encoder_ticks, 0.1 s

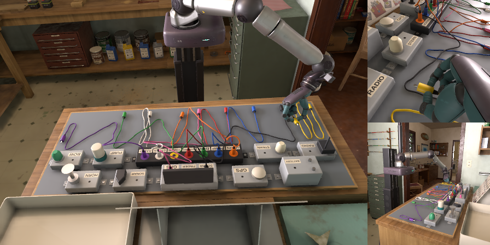R joints -42 82 32 48 105 -86 -1, 541 411 959, 49 5 -87, 7 -100 -2, 2, tips 18 34 106, 18 58 108, 6 45 63, -10 42 56, -22 42 51. Torso joints 863. Base. Camera 1318 31 1708, -73 -5 -68, 0 100 -6
1567,2984,2408,2596,3243,1065,2032,2,18,34,106,18,58,108,6,45,63,-10,42,56,-22,42,51,863,0,0,2048

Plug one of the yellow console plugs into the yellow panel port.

1668,2837,2407,2793,3231,1105,1859,0,19,47,99,21,44,101,6,45,63,-11,42,56,-21,42,51,863,0,0,2048
